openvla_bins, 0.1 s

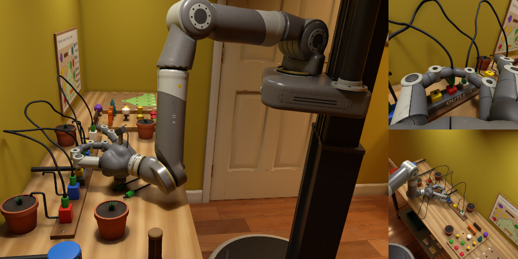R -326 53 898, -93 -23 29, 35 -31 88, 0, tips 0 -13 159, 30 99 174, 0 8 161, -30 99 174. Camera 481, 6 -93 -35

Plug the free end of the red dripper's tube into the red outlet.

129 131 128 128 128 128 0 128 128 128 128 127 128 128 127 127 128 128 128
